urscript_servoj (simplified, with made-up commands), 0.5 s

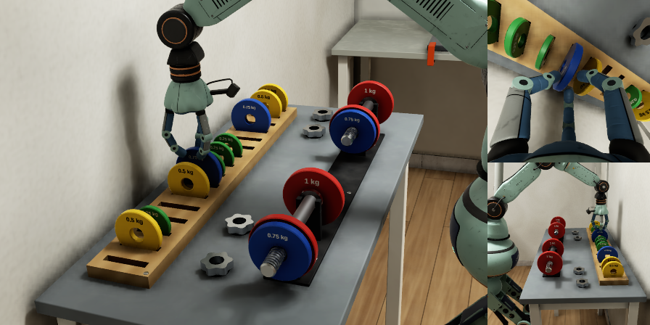R joints -8 35 78 -1 58 -81, 563 77 108, -1 0 -100, 1 100 0, 30, tips 0 -23 147, 20 11 147, -20 11 147. Torso joints 245. Base. Camera 0 1163 635, 35 -84 -42, -93 -36 -6
servoj([-0.1334, 0.6123, 1.3550, -0.0233, 1.0206, -1.4157])
rq_move(201)
set_thumb([0.000, -0.023, 0.147])
set_index([0.020, 0.011, 0.147])
set_middle([-0.020, 0.011, 0.147])
set_torso([0.245])
set_base([0.000, 0.000, 0.0000])

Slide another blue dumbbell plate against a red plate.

servoj([-0.1332, 0.6282, 1.3644, -0.0237, 0.9945, -1.4152])
rq_move(228)
set_thumb([0.000, -0.022, 0.147])
set_index([0.009, 0.006, 0.147])
set_middle([-0.011, 0.006, 0.147])
